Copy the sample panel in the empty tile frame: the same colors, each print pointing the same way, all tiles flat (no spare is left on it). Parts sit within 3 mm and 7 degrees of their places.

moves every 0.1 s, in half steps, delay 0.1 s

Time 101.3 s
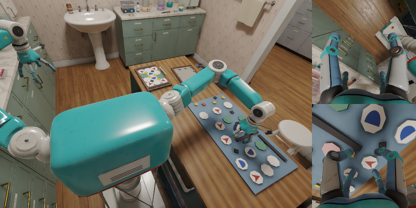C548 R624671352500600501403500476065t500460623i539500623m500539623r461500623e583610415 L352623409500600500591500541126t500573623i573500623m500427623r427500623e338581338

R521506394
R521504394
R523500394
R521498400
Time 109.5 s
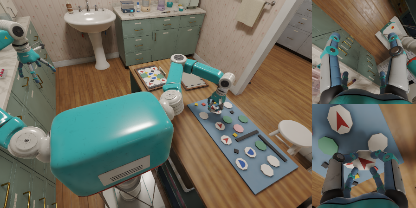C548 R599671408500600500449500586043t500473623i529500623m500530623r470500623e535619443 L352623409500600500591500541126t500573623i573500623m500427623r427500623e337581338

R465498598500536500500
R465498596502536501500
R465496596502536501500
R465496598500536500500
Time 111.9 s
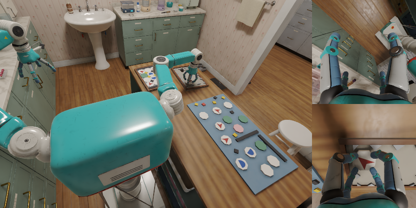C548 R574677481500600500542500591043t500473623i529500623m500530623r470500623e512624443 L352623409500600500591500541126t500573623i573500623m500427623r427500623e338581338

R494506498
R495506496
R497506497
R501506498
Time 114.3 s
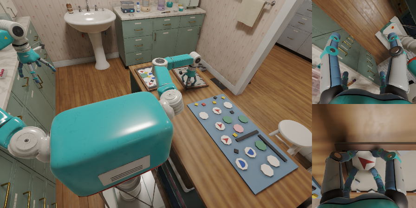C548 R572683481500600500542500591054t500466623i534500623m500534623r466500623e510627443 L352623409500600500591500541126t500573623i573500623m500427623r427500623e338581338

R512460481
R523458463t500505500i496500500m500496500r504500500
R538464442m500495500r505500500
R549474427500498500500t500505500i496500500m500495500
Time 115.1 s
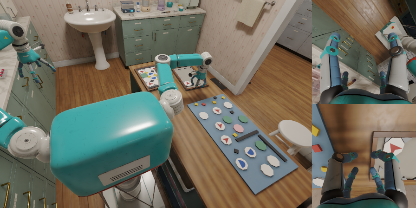C548 R586672459500600501542499591041t500473622i528500622m500528622r472500623e515622444 L352623409500600500591500541126t500573623i573500623m500427623r427500623e337581338

R560498411t500496502i504500502m500504502r496500502
R560498409500498500500
R560496409
R560496411m500503501r497500501
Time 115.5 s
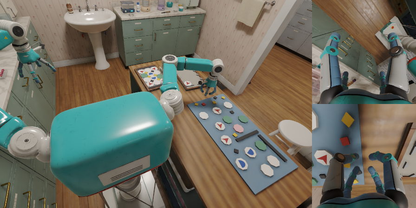C548 R599673440500600500540500592037t500474623i525500622m500525622r475500622e527622444 L352623409500600500591500541126t500573623i573500623m500427623r427500623e337581338

R560498411
R560498411500498500500
R560498411
R560498411e585506473
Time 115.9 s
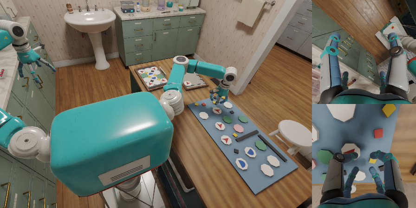C548 R612672420500600500539500592042t500472623i528500623m500527623r472500623e543621442 L352623409500600500591500541126t500573623i573500623m500427623r427500623e337581338

R560498411500498500500
R561498412
R560498411
R560498411498498499500
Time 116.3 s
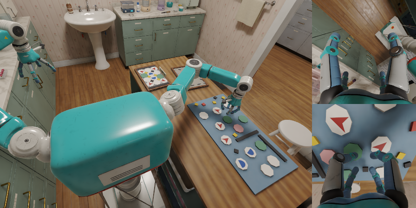C548 R625672400500600501538500592042t500472623i528500623m500527623r472500623e562621435 L352623409500600500591500541126t500573623i573500623m500427623r427500623e338581338

R560498411
R560500411
R556510416500500500500
R550520421
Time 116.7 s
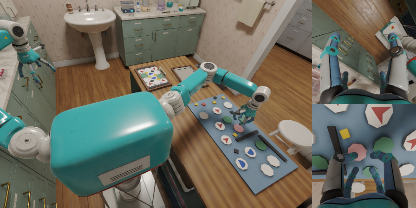C548 R638673381500600500537500593042t500472623i528500623m500527623r472500623e579618422 L352623409500600500591500541126t500573623i573500623m500427623r427500623e338581338

R539524438500498500500
R530522455
R519514472
R511506484
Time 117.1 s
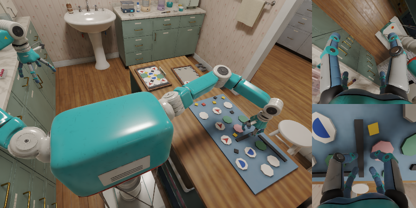C548 R647678367499600500536500593042t500472623i528500623m500527623r472500623e589613409 L352623409500600500591500541126t500573623i573500623m500427623r427500623e338581338

R504502493
hold
hold
hold
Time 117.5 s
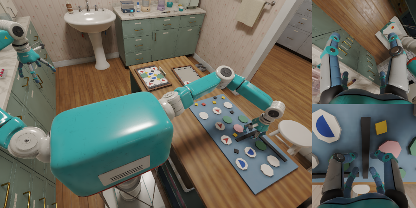C548 R649679365500600500536500593042t500472623i528500623m500527623r472500623e591612406 L352623409500600500591500541126t500573623i573500623m500427623r427500623e338581338

hold
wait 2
R500500500
hold
hold
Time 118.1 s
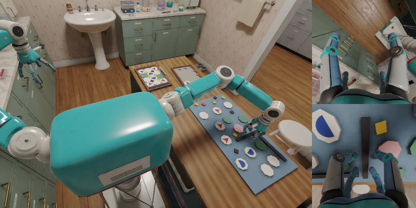C548 R649679365500600500536500593042t500472623i528500623m500527623r472500623e591612406 L352623409500600500591500541126t500573623i573500623m500427623r427500623e338581338

hold
R498508501500498500500t500503499i497500499m500497499r503500499
R494516505t500507498i492500498m500491498r509500498e494494505
R494518505t500503499i498500499m500497499r503500499e498488499
R498514499t500505498i493500498m500493498r508500498e499488496
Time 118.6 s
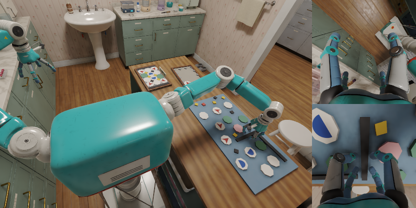C548 R648681366500600500535500594037t500475623i526500622m500525622r475500622e590612407 L352623409500600500591500541126t500573623i573500623m500427623r427500623e338581338

R501510498t500504501i497500501m500497501r504500501e502490492
Rt500509501i492500501m500491501r509500501e502492494
R500500500t500508502i492500502
Rt500501499i497500499m500497499r504500499e499490498
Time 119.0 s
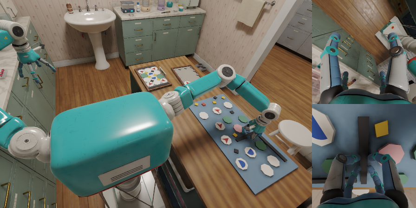C548 R648684366500600500536500593025t500481623i520500622m500520622r481500623e591610406 L352623409500600500591500541126t500573623i573500623m500427623r427500623e337581338

R500504500500500500500t500505496i490500495m500490494r511500494
Rt500510493i484500490m500483490r518500489
R500504500t500511494i482500490m500481490r520500489e499490496
Re500488494
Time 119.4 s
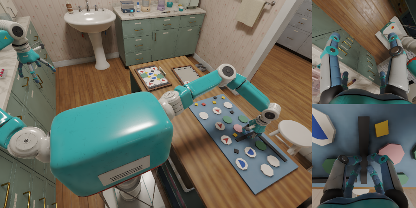C548 R648684366500600500536500593021t500483622i518500623m500518623r481500623e591609405 L351623409500600500591500541126t500573623i573500623m500427623r427500623e337581338

R500504500
hold
hold
R500492500
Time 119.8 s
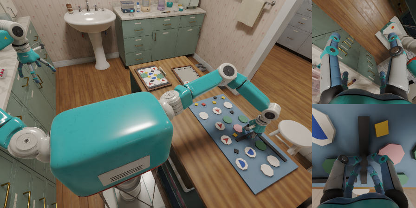C548 R648684366500600500536500593021t500483622i518500622m500518623r481500623e591607404 L351623409500600500591500541126t500573623i573500623m500427623r427500623e338581338

R499480504
R491464518t500508496i485500493m500484492r517500492e485494523
R481454536t500506497i488500494m500487494r514500493
R470454558500502500500t500507497i487500494r515500493
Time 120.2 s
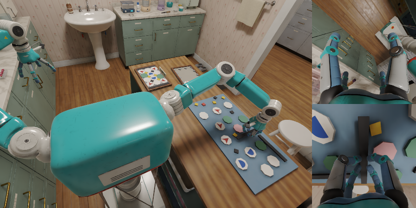C548 R646679369500600500536500593021t500483622i518500622m500518623r481500623e589607407 L352623409500600500591500541126t500573623i573500623m500427623r427500623e338581338

R461460576t500508496i485500493m500484492r517500492
R454472586t500510495i483500491m500482491r519500490
R451482590502502501500m500482490
R451490590
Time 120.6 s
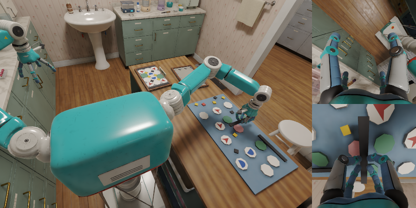C548 R637672386500600500537500593021t500483622i518500623m500518623r482500623e577608422 L352623409500600500591500541126t500573623i573500623m500427623r427500623e337581338

R453496590500502500500
R452498592
R451496590
R451496590500502500500
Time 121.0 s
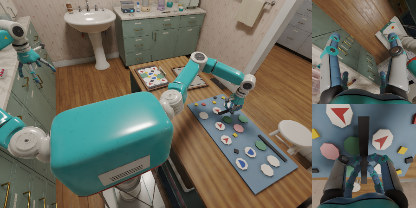C548 R627671407500600500538500593021t500483622i518500623m500518623r482500623e562610433 L352623409500600500591500541126t500573623i573500623m500427623r427500623e337581338

R453498590
R453498590
R453496590502502501500
R453496590
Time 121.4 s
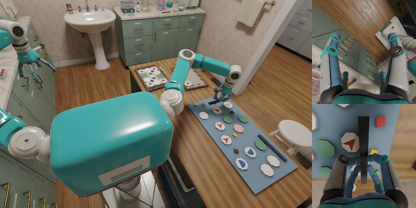C548 R616671427500600500539500592021t500483622i518500623m500518623r482500623e546610440 L352623409500600500591500541126t500573623i573500623m500427623r427500623e337581338

R450498592
R451498590499502502500
R453498590
R453502590500502500500
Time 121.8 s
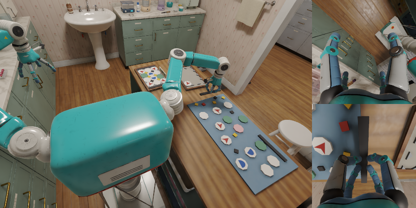C548 R605671448500600499540501591021t500483622i518500622m500518623r482500623e534611443 L352623409500600500591500541126t500573623i573500623m500427623r427500623e337581338

R453508588
R454520585e472534504
R458528577502502501500
R467528561
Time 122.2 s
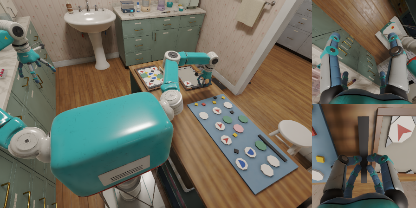C548 R595675468500600499541501591021t500483622i518500622m500518623r482500623e527616444 L352623409500600500591500541126t500573623i573500623m500427623r427500623e338581338

R477520543
R486514525
R494508515
hold
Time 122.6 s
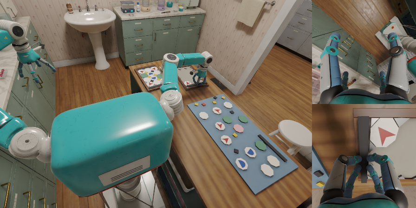C548 R590679477499600500542500591021t500483622i518500622m500518623r482500623e525620444 L352623409500600500591500541126t500573623i573500623m500427623r427500623e338582338

hold
hold
hold
hold
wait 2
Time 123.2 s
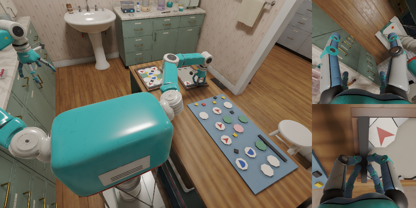C548 R590679477499600500542500591021t500483622i518500622m500518623r482500623e525620444 L352623409500600500591500541126t500573623i573500623m500427623r427500623e338582338

hold
hold
R501496498
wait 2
R502498499500502500500
R502502499
R501506498
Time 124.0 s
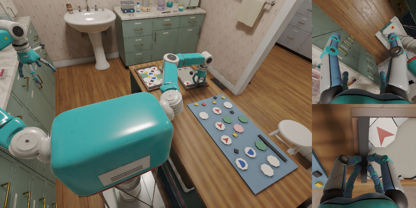C548 R590679477499600500542500591021t500483622i518500622m500518623r482500623e526620444 L352623409500600500591500541126t500573623i573500623m500427623r427500623e338582338

R501508498
R501508498
R501506498
R501506498
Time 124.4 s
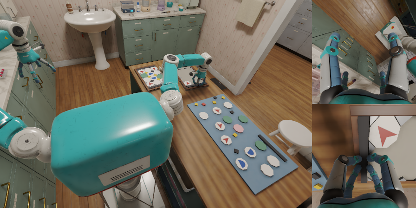C548 R590682477500600500543500590021t500483622i518500622m500518623r482500623e526621444 L352623409500600500591500541126t500573623i573500623m500427623r427500623e338582338

R501504498
R501502498
hold
hold
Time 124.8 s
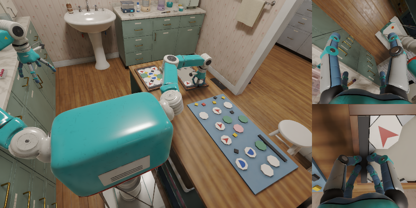C548 R590683477500600500543500590021t500483622i518500622m500518623r481500623e526622444 L352623409500600500591500541126t500573623i573500623m500427623r427500623e338582338

hold
R501500498500500500500t500507497i488500494m500487494r514500493
Rt500500499i497500498m500496498r504500497
Rt500495501i503500500m500503500r497500500
Rt500494501i505500500m500504500r496500500
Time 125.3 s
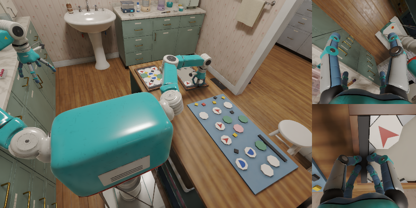C548 R590683477500600500543499590021t500483622i518500622m500518623r481500623e525622444 L351623409500600500591500541126t500573623i573500623m500427623r427500623e338582338

Ri505500501m500505501r496500501
Rt500497501i503500501m500505501r496500501
Rt500498501m500504501r496500501
hold
Rm500503501
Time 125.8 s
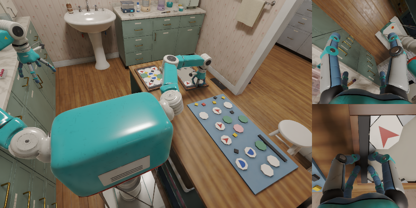C548 R590683477500600500543500590031t500478623i522500623m500523623r477500623e525622444 L352623409500600500591500541126t500573623i573500623m500427623r427500623e338582338

Ri501500501r498500501
R501498498
R501488498
R503476497i501500501m500501501
R510462480500496500500t500501500i501500500m500499500r501500500
R520454460500492500500t500496500i504500500m500502500r497500500
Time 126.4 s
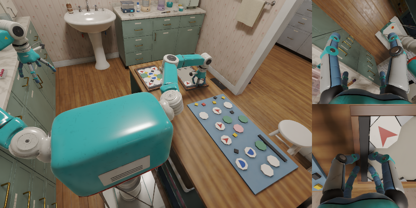C548 R590681477500600500543500590034t500477623i523500624m500525624r476500624e525621444 L352623409500600500591500541126t500573623i573500623m500427623r427500623e338582338

R535460437500490500500t500488499i512500499m500511499r489500499
R545472419500488500500t500483500i516500500m500515500r484500500
R548486408500488500500
R549494404500486500500i509500500m500508500r492500500
